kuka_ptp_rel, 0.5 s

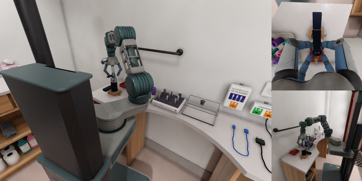R joints 33 -87 30 79 8 68 10, 491 261 977, 7 1 -100, 82 57 7, 49, tips 0 -35 156, 35 0 157, 0 34 157, -32 0 157. Torso joints 572. Base. Camera -326 -308 1351, 81 36 -47, 41 -91 1

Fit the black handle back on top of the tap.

PTP_REL {A1 -0.69, A2 0.56, A3 -0.93, A4 -0.64, A5 0.64, A6 1.54, A7 -0.55}
GRIP(80.1)
SET_thumb({thumb_x 0.0, thumb_y 2.1, thumb_z 0.5})
SET_index({index_x -2.1, index_y 0.0, index_z 0.2})
SET_middle({middle_x 0.0, middle_y -0.9, middle_z 0.9})
SET_ring({ring_x 1.2, ring_y 0.0, ring_z 1.3})
